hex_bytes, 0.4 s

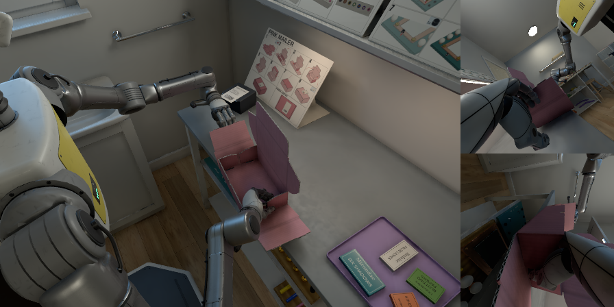R 76 812 553, 71 63 33, -42 0 91, 0, tips 17 40 133, 24 53 135, 6 53 134, -11 52 130. L -68 763 875, 29 69 -66, -28 72 63, 64, tips 12 -10 134, 25 -91 135, 6 -91 135, -12 -91 131. Base. Camera 1637, -5 71 70, 100 7 0

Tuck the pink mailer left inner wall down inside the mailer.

8008037FA800800800FFF80080080080080080080080080080080080080F5F390785683981A60F800800800800800800800800800800800800800800800
